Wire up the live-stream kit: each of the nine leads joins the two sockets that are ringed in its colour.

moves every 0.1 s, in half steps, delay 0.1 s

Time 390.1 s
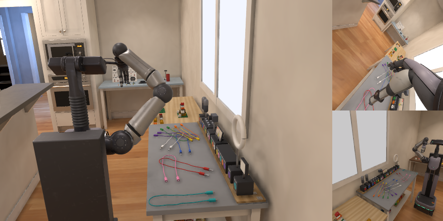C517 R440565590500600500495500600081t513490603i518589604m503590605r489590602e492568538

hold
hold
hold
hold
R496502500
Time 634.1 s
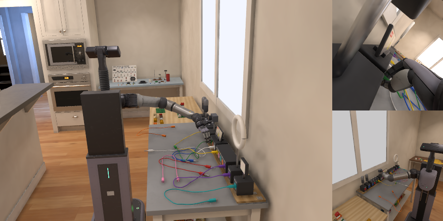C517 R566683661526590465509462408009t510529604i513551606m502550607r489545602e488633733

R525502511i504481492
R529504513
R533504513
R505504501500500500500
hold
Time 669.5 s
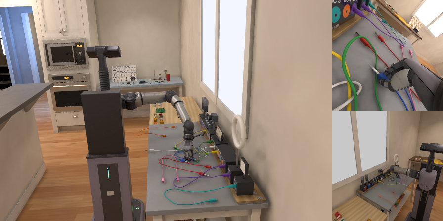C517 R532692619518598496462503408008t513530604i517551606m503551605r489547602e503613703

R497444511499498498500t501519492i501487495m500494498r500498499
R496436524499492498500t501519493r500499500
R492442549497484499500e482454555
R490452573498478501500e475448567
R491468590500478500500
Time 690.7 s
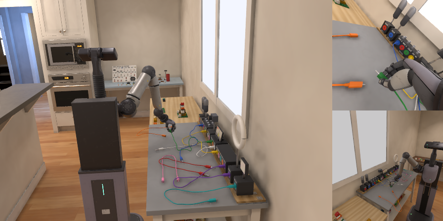C517 R500681713494598519595500532009t514530604i518552605m504551605r490546602e468566685

B557500500
B555500500
B548500500
B536500501
B521500501
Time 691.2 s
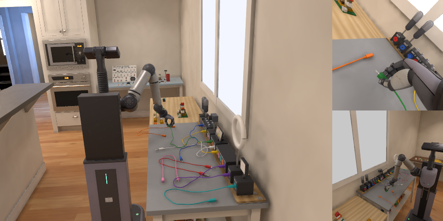C517 R499681745494598518595500532009t514530604i518552605m504551605r490546602e467566716

hold
hold
hold
hold
hold
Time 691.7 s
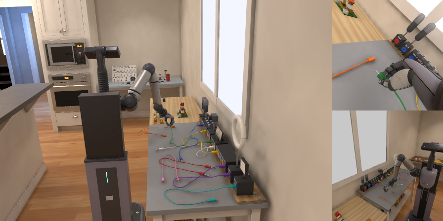C517 R499681745494598518595500532009t514530604i518552605m504551605r490546602e466566718

hold
hold
hold
R505498492500512500500
R512496486500526500500
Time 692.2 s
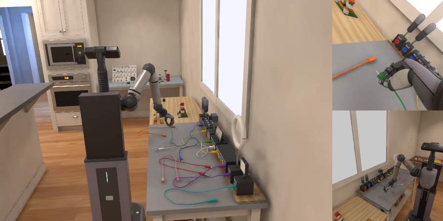C517 R499681745494598518595500531009t514530604i518552605m504551605r490546602e466566718

R525496476500546500500
R533494466500560500500
R540494462500570500500
R541494459500574500500
R542494458499576498500
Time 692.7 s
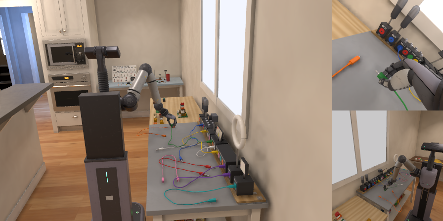C517 R506680739501598519600501490009t514530604i518552605m504551605r490546602e457568725

R542494458499576498500
R542494458499574498500t501522490i499487495m500492497r500497499
R541494464502574499500t501520492i499488496m500493497e366650604
R539494467502572499500t501522490i499487495
R537494468502574499500t502525489i499485495m500492497r500497499
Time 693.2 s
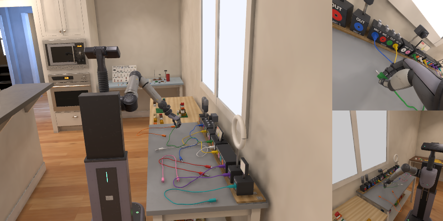C517 R516679730511598515580500440008t514530604i518552605m504550605r490545602e434590745

R538494463500574500500t502527487i499484494m500491496r500496498
R541494459500576500500
R541494456499576498500i498483493
R542494458499574498500r501497499
R537494461499566498500
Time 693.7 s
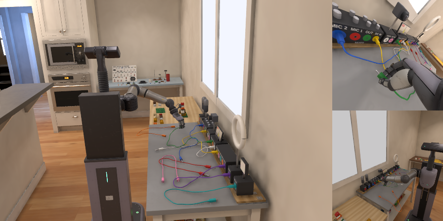C517 R525679722518598508538500408008t515530604i516552605m503550605r489543601e436611749

R532494467500558500500
R524494474500544500500
R516496481500532500500t501524489i502485494m501493497
R511496487500520500500t500520492i502487496m501494498r500499500
R505498492500512500500
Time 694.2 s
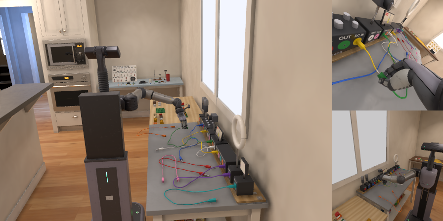C517 R531678717519598501508500400008t515530604i517552606m503549605r490543602e447616748

R502498496
R501498497500504500500m500493497r500498499
hold
hold
hold
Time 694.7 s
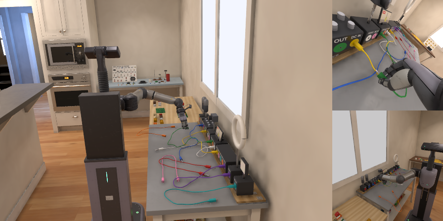C517 R531678717519598501504500400008t515530605i518552606m503549606r489543602e448616748

R519502500500494500500e514512496
R540506501502490499500
R567512502501484497500
R581516503501480497500
R588516503501478497500
R586514504501480497500t500524490i499485495m501492497r501498499
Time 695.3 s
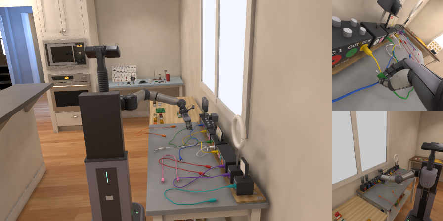C517 R543680717520598502513500401008t515530605i518552606m503549606r489543602e458619745

R575510504501484497500t501526488i499484493m501492496r501497499
R559506502501490497500t501529486i499482492m500491495
R542500500t501526488i500484493m500491496r500498499
R528498500t500521491i500487495m500493497
hold
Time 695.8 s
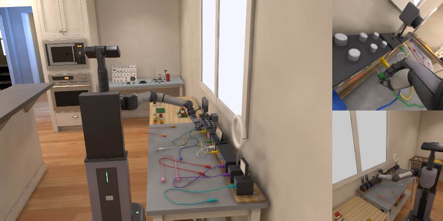C517 R557682718520598504522500402008t515530605i517551606m503549605r490543602e468621740

R504498500
hold
hold
R499498498500498500500
R501498497500496500500
R503498498501494497500
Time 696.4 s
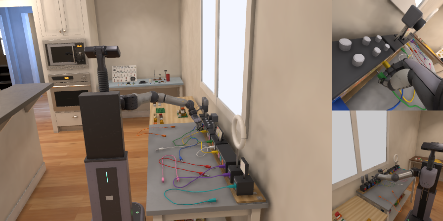C517 R558682718521598505523500403008t515530605i516552606m503549605r490543601e469621740

R506496499501494497500
R509496499
R512498500
R513498499
R514498501
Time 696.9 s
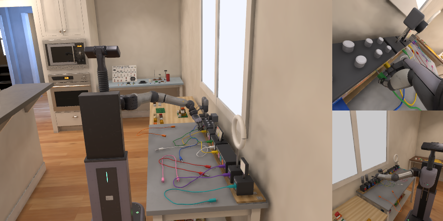C517 R560682718521598505526500403008t515530605i516551605m503549605r490543602e470622739

R515498502t501524490i500485495
R515498502t501526488i500484494m501492497
R516498504t502529486i500482493m501491496r500498499
R519498505i501482493
R521498504
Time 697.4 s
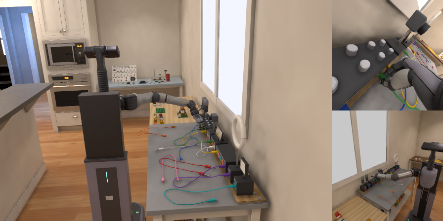C517 R562682719521598505525500403007t514530605i515552606m503549605r489543601e473622738

R519498505
R523498507
R527498510
R530498510e520512486
R505504501500500500500
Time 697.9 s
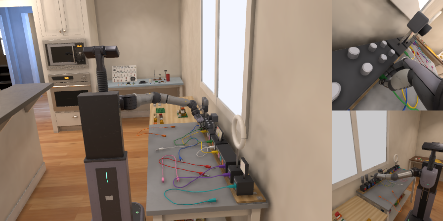C517 R563682719520598505524500403008t512530605i517552606m503549606r489543602e475623736

R503502501499498498500
hold
hold
hold
R507500503502498499500
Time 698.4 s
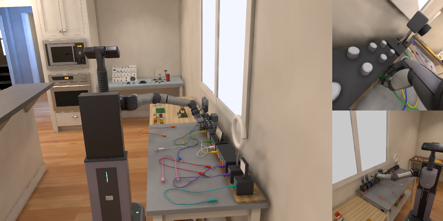C517 R563682719520598504524499403008t512530605i518551606m503549606r489543602e474624737

hold
R501498502501496497500
R493498500
R489498497
hold
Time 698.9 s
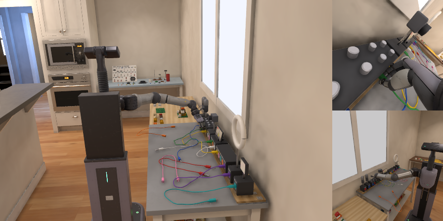C517 R563682718521598505525499403008t514530605i518552606m503549606r489543601e472623738

Rt501525489i498484494m500492497
Rt499522491i498486495m500493497r501499500
Rt499524489i499485494
Rt500527488i500483493m501492496
Rt500520492i499487496m501494497
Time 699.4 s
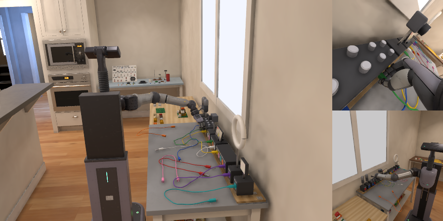C517 R562682718522598505526499403008t514530605i517552606m503549606r490543602e471623739

R495500499t500506498i499496499m500498499r500499500
Rt500499500i499501500m499501500r500501500
Rt500498500i500502500m499502500r500502500
R495498499t499497500i499503500m500503500r500504500
Rt499495500i499504500m500504500r500506500
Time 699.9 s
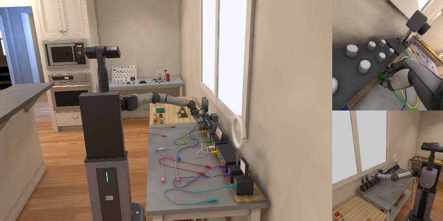C517 R562682718521598505526499403013t515527605i517554606m503551606r490544602e471623739

R493492500t498494499i500504499m500505499r500511500
R478476499t499496499i501501499
R459460494500506500500t499499500
R435452481500524500500
R420456469500546500500i500499500
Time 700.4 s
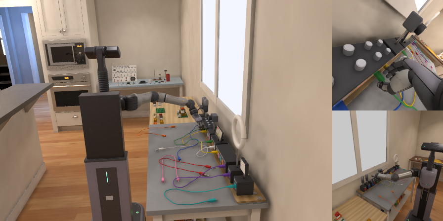C517 R558678718521598505524500403022t513522604i518557605m503556605r490556602e466619742

R419472458500564500500
R426488451501574502500
R432500450501578502500
R436504448501580502500
R434504449499580503500
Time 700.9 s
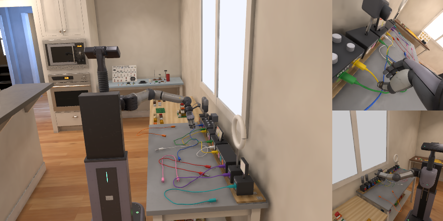C517 R542674709521598496478500403021t513522605i518556605m503556605r490556602e464618743

R435504450498578501500
R437504449498578501500
R437506449500578500500
R437506449501580502500e527500484
R436504448501580502500e529502482
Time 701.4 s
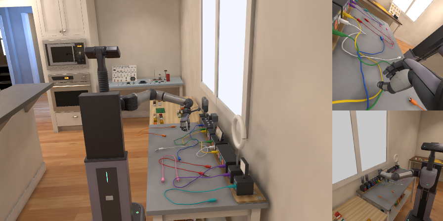C517 R529676698515598485428500430021t513522605i518556605m503556605r490556602e468617741

R438504447501578502500
R438506447501578502500
R439504448502578499500
R437504449500578500500
R437504449500578500500
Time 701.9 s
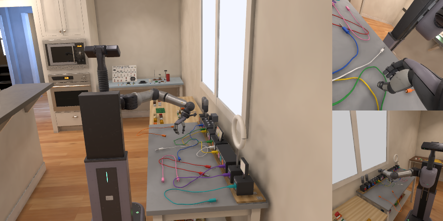C517 R516677687504598480402500481021t513522605i518556605m503556605r490556602e475616737

R436506448501578502500e540496469
R438504447501580502500e542498465
R438504447502580499500e544498464
R438504447502578499500e547498458
R435504446500578500500
